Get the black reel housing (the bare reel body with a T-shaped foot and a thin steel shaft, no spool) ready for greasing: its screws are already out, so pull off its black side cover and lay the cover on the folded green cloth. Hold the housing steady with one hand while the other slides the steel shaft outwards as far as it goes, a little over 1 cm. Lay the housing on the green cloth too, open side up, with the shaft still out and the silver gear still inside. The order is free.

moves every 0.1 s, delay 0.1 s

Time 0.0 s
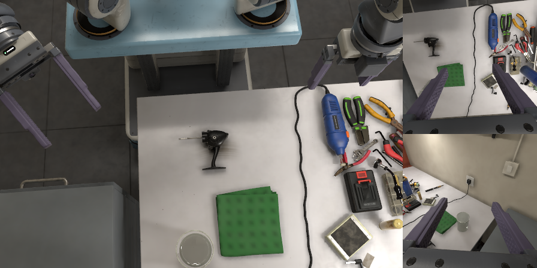C572 R452635294562528427424501435080e451579391 L560654322500600500600500507080e535578389

hold
R501506497500499501500 L498504499501498501500
R503514493501498502500 L494512498502494502500
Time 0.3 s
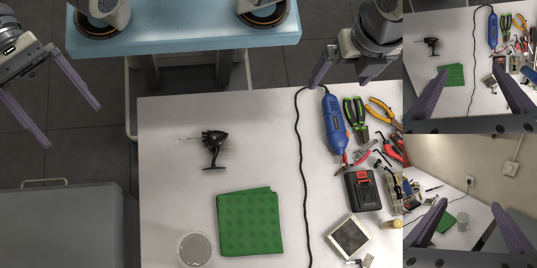C572 R452635294562528427424501435080e451579391 L560654322500600500600500508080e535578389

R507526489501496504500 L490521496504489504500
R510536486502494506500 L486528495505485505500
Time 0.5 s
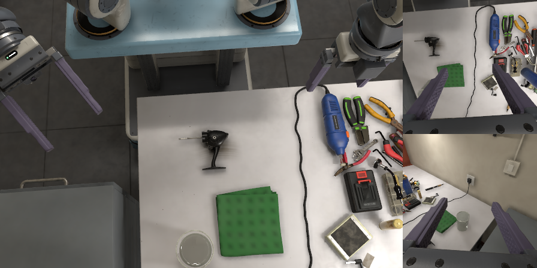C572 R453637293563530428425501434080e450579389 L559656321499600502599501511080e535578388

R513544485502492507500 L483534494506482507500
R516550486503491508500 L481538493506480507500
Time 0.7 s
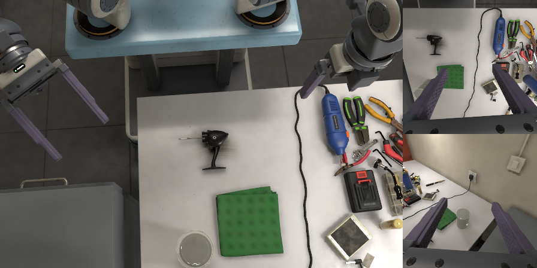C572 R455643291564532431427499432080e447578385 L557661320495600504598504520080e536578385

R518554490504491509500 L480540492507479508500
R520556493504490509500 L479541492507479508500
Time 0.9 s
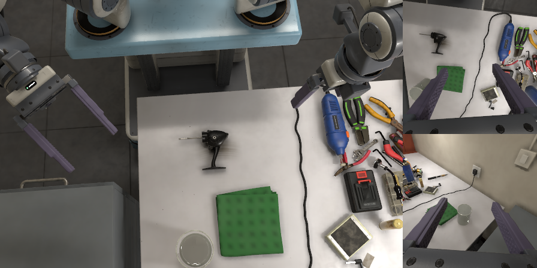C572 R457652288566536435431497428080e442578378 L554667319490599507595507531080e537578381

R521556497504490510500 L479541492507478508500
R522556500504489510500 L479541492507478508500
